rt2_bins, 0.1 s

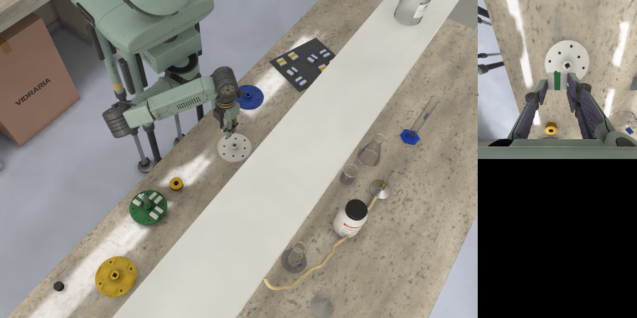R 514 -21 1023, 0 1 -100, 99 16 0, 35. Base. Camera 1176 -557 2219, -38 35 -86, 65 76 2

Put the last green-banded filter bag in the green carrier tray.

0 133 110 128 128 127 129 184 128 128 128
